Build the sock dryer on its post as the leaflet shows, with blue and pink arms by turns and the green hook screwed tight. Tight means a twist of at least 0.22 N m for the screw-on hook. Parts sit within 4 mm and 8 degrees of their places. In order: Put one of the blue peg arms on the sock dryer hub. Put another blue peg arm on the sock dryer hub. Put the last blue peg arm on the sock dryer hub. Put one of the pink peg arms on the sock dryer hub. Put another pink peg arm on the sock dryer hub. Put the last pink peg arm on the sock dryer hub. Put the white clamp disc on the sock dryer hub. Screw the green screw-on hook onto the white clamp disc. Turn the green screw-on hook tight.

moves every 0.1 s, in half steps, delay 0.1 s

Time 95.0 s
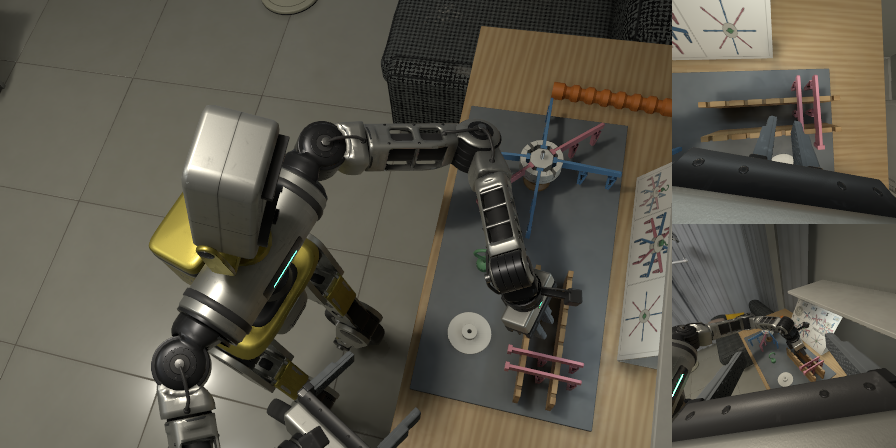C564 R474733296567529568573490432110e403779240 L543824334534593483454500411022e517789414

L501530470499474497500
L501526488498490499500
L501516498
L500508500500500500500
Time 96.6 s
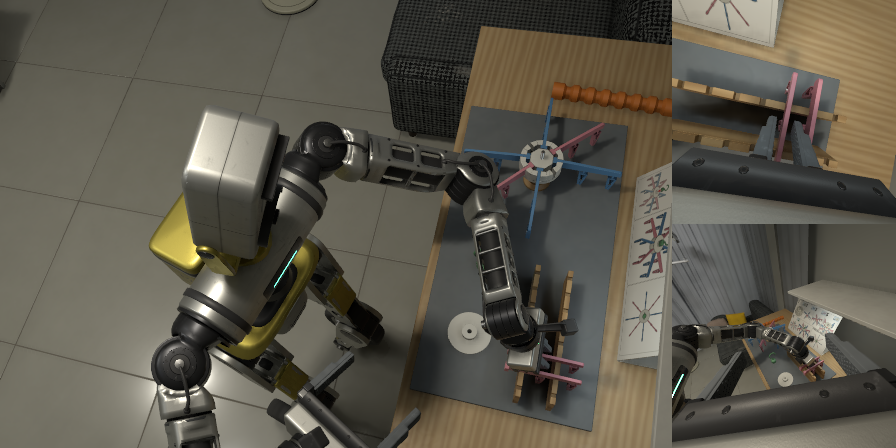C564 R474733296567529568573490432110e403779240 L543841327538592490474500403022e514797404

L500500500500500500478
hold
hold
hold
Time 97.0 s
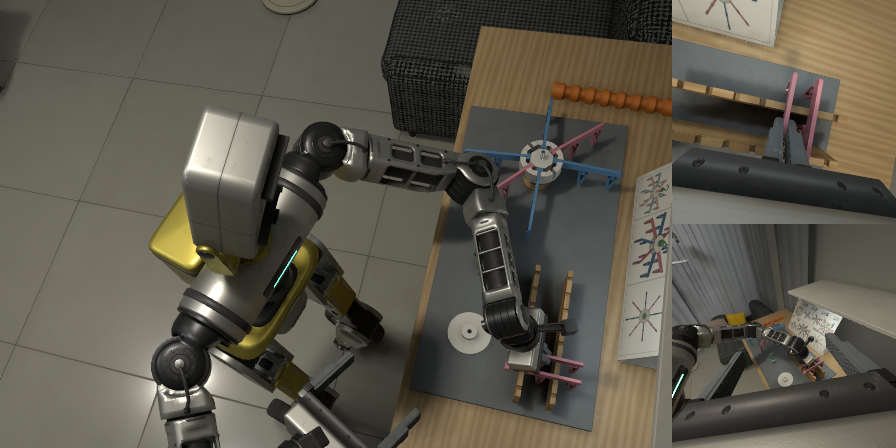C564 R474733296567529568573490432110e403779240 L543841327538592490474500403005e514797404

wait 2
L500486500
L500470500
L500442500
L500418500
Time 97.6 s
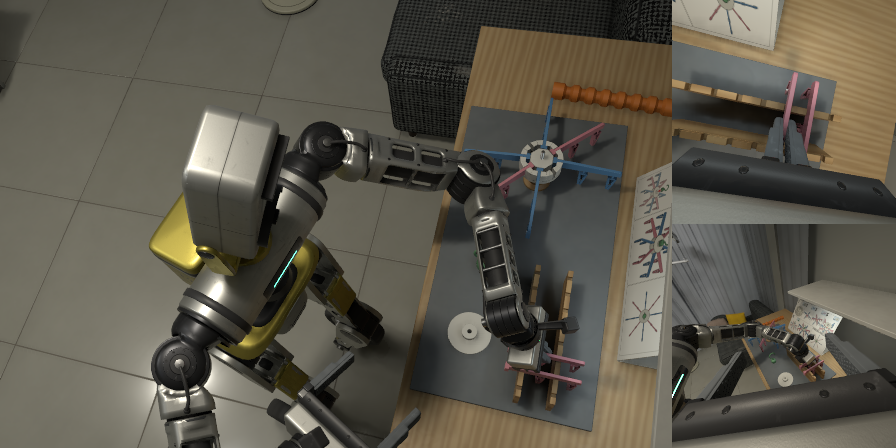C564 R474733296567529568573490432110e403779240 L543836327538592490474500404005e514795404

L499402502
L500400507500496500500
L503412538500478500500e515448513
L503432574500460500500e517438543
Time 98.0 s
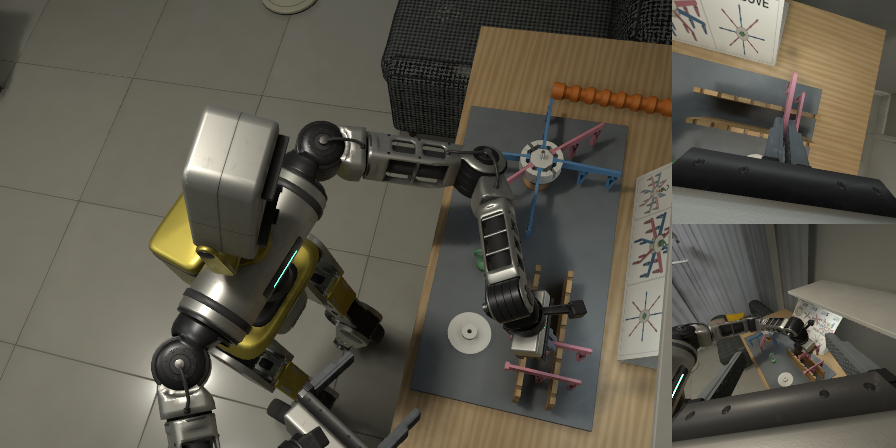C564 R474733296567529568573490432110e403779240 L543815328539592490477500403005e517787402

L505460600500450500500e512440564
L504480612502444501500e505446571
L505494614501440503500e498450578
L503500616501438503500e492454576
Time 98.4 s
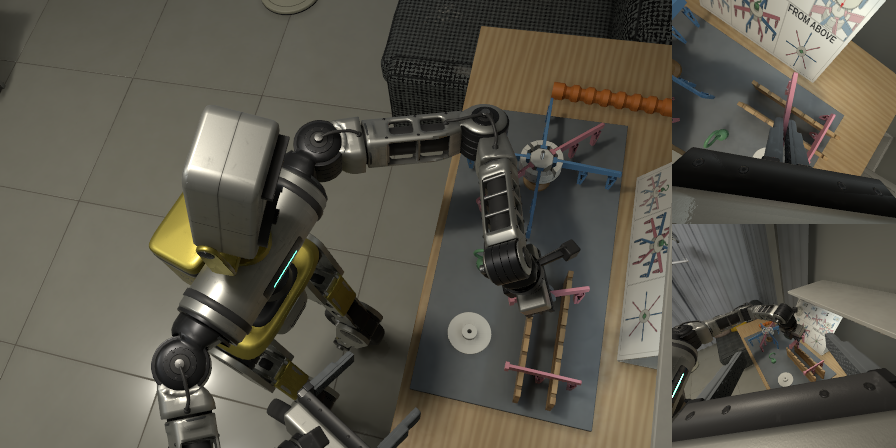C564 R474733296567529568573490432110e403779240 L544807350540592506516500401005e520774415

L501502616502438501500e487456576
Re498502499 L502500615500440500500e480456576
L500500614500440500500e475470572
L500502614502440501500e472490570
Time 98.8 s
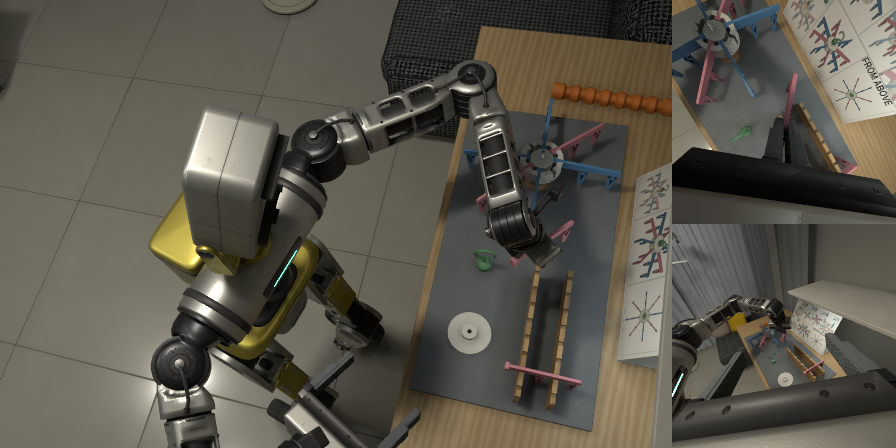C564 R474734296567529568573490432110e403779240 L544807376533592523558499419005e516764432

L500502614502440501500e468498568
L499500613502440501500
L498498610500440500500
L498500610500440500500
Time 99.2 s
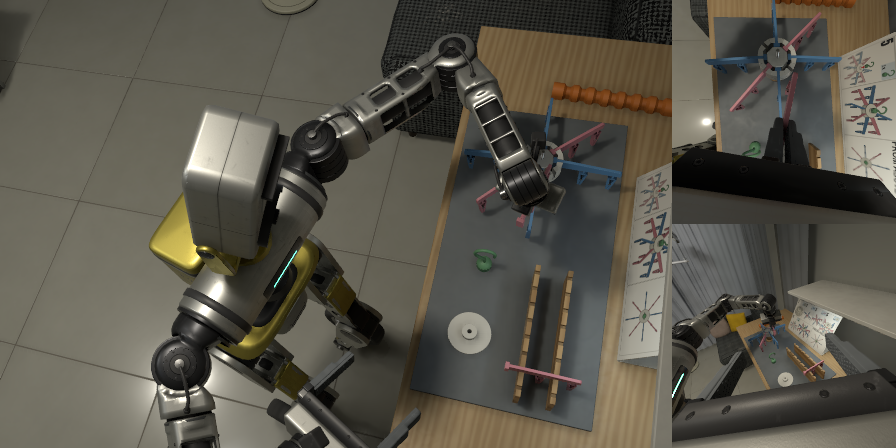C564 R474733296567529568573490432110e403778240 L544807401518592535589500454005e509763447

L500500611502440501500
L498500610502442501500
L497502607500442500500
Re498500499 L497504607500440500500e459496540
